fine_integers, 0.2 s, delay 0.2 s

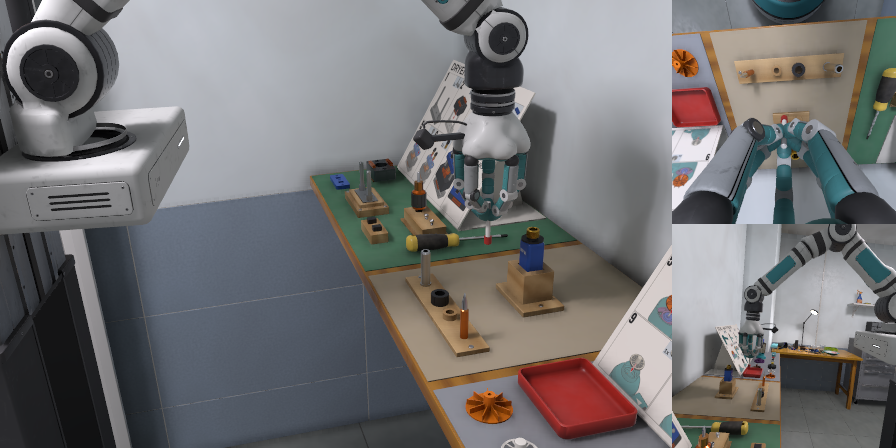R 621 26 172, 0 0 -100, 75 66 0, 1, tips 0 -8 144, 8 -3 145, 5 7 144, -5 7 144, -8 -3 144. Base. Camera 372 -875 550, 2 92 -39, 100 -5 -6
62052,2641,17235,-12942,-28587,-39,64,0,-812,14448,779,-264,14466,505,666,14414,-494,689,14418,-782,-269,14443,0,0,0

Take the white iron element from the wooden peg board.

68933,5133,18816,-13040,-28556,-49,1672,0,1090,13051,-1972,633,12116,-1191,-1538,12213,1110,-1563,12217,1922,628,12142,-19,-10,0
